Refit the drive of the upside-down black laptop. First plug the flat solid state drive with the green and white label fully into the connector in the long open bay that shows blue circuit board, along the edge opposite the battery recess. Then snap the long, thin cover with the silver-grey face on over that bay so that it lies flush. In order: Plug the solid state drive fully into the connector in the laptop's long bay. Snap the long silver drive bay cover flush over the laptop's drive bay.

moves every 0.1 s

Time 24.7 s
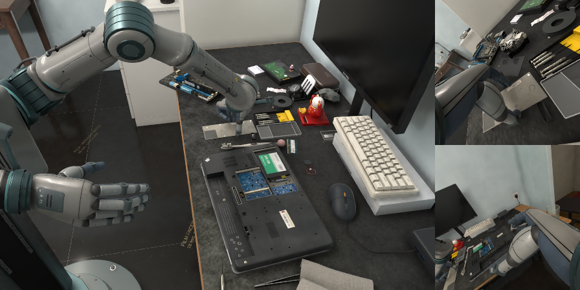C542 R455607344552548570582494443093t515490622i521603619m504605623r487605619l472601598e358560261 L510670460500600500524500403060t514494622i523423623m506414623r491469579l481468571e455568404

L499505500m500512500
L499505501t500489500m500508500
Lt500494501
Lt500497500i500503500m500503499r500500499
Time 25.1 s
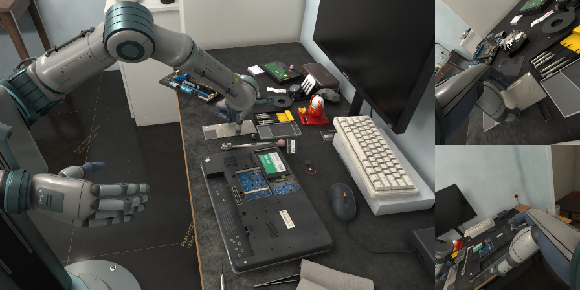C542 R455607344552548570582494443093t515490622i521603619m504605623r487605619l472601598e358560261 L510670460500600500524500403053t515490623i523420623m506423624r491469579l481468571e455568404

L499505501t501492499i500506500m500505499r501501497l501500498
L499502501t501488498i500507500m500506498r501501496l502501496
L499498501r500501496
L500491501r500501496l502501496
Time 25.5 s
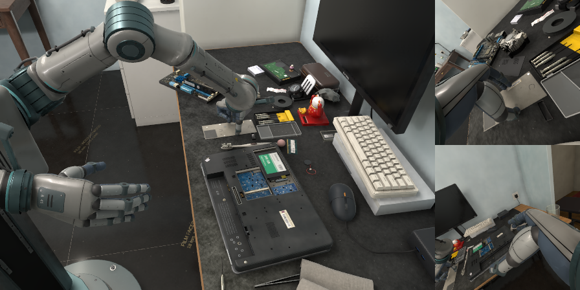C542 R455607344552548570582494443093t515490622i521603619m504605623r487605619l472601598e358560261 L510669460499600500524500403050t515488623i524424623m507422623r492470575l483469567e455567404

L500486500r500501496l502501496
L500489500
Lr500501496l501501496
hold
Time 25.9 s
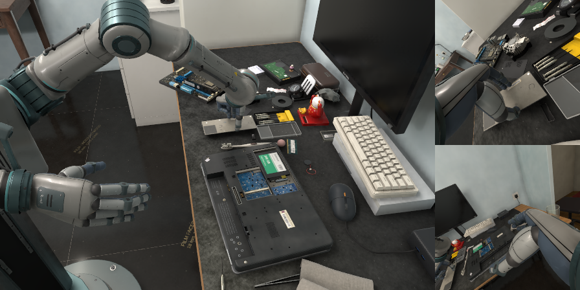C542 R455607344552548570582494443093t515490622i521603619m504605623r487605619l472601598e358560261 L510665460499600500524501403050t515488623i524424623m507421623r492471572l484470562e453565403

L500501500r500501496l500500497
Lr500501496
Rr500499500
Ri501500500m501500500r500482503l500494503 Lr500500496l500499498
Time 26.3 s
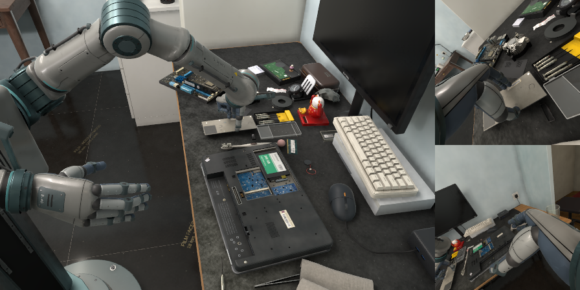C542 R455607344552548570582494443093t515490622i521603619m504605623r487605619l472601598e358560261 L510665460499600500524501403050t515488623i524424623m507421623r492472568l483470559e453565403

Ri502500500m502500500r501452496l501474507
Ri502500500r502438475l507445495
Rr503449462l509442475
Rr503473464l507461467 Lr500499497
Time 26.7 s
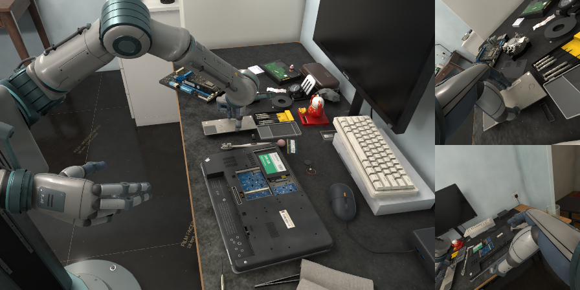C542 R455607344552548570582494443093t515490622i523603619m506605623r489548607l476559602e358560261 L510666460499600500524501403050t515488623i524424623m507421623r492472566l483469557e453565403

Rr501492484l503486478
Rr501498495l503496490
R502501500t500505500i500496501m500495500r500499495l502499495 L500498500
R509505500503499502500 L500488499
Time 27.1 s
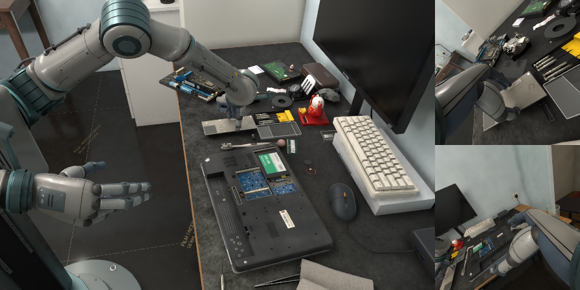C542 R456607344552548570582494443093t515491622i523602619m506604623r491532581l482533572e359560261 L510665460499600500524501403050t515488623i524424623m507421623r492471564l483469557e453565403

R520511501507497505500t500505500m500495500 L501478495499500499500
R535520502513494509500t500504500m500496500 L502474483492505496500
R548528503517493512500i500497501 L502474472485510493500
R555532503519492514500 L503474464480513490500e465462526
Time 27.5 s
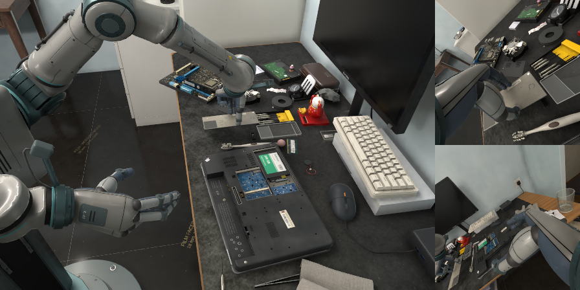C542 R470615346541541582586514450086t515497622i523599620m506598623r491531578l482533570e371568260 L510655453505599489516488402050t515488623i524424623m507421623r492471564l483469557e445555406

R557533504520492515500 L503475460479514489500e462466534
R557534505521492515500 L503477459478514489500e464475538
R559535505521492514500 L504478457477515488500e466483541
R557533503520492513500 L505482456478515488500
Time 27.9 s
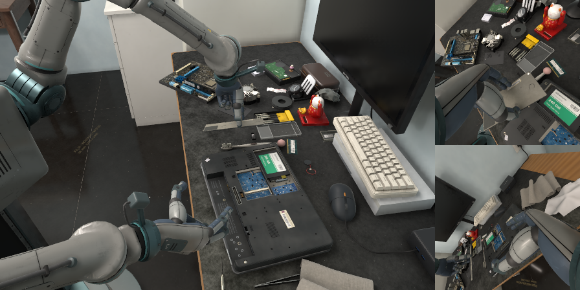C542 R493630348522520595584545471084t515498622i523597621m506598623r491531578l482533570e392575270 L512644433515589456491457410050t515488623i524424623m507421623r492471564l483469557e430543421

R552530503518493513500 L505485455478515489500e478498537
R537522503513495510500 L505489454477514490500e488502527
R523514502508497506500 L505492453477514489500e496503516
R512507500 L505494451477515488500e502506514
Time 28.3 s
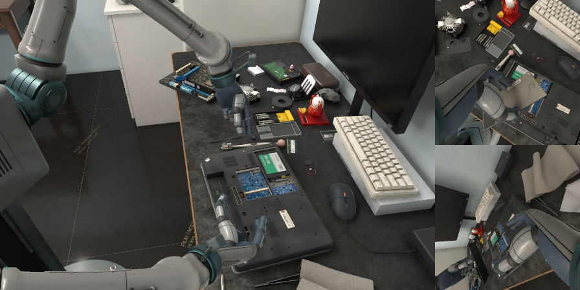C542 R510639349511502599578562490084t515498622i523597621m506598623r491531578l482533570e408586286 L514638412515566426464434434050t515488623i524424623m507421623r492471564l483469557e424543432

L506496452478514488500e507512520
R500500500500501500500 L506498451477514488500e512520530
L506499451477515489500e516532540
L507499450478515489500e519545545
